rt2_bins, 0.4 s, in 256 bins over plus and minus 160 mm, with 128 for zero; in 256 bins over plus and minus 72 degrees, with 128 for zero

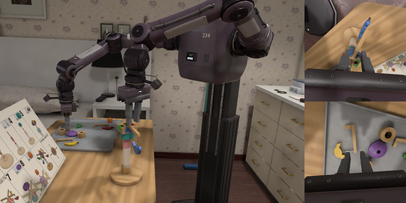R 554 -441 84, 0 0 -100, -44 -90 0, 23. L 529 31 246, -1 -7 -100, 100 9 -2, 26. Base. Camera 1032 650 520, -67 -70 -25, -73 68 4

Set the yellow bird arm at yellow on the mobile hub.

0 128 129 109 128 128 128 202 119 140 143 122 142 207 195 128 128 128
